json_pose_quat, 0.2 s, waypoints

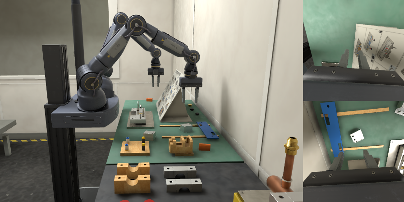R 569 -169 160, 0 0 -100, -100 0 0, 54. L 418 297 161, 0 0 -100, 100 -1 0, 25. Base. Camera 317 -1365 449, 4 97 -24, 100 -4 0
{"right": {"position": [0.569, -0.169, 0.160], "rotation": [0.003, 0.707, -0.707, 0.000], "gripper": 0.054}, "left": {"position": [0.418, 0.297, 0.161], "rotation": [0.000, -0.710, -0.705, 0.000], "gripper": 0.025}, "base": [0.000, 0.000, 0.000]}

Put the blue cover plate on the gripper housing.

{"right": {"position": [0.648, -0.202, 0.130], "rotation": [0.002, 0.705, -0.709, 0.003], "gripper": 0.080}, "left": {"position": [0.418, 0.296, 0.161]}}
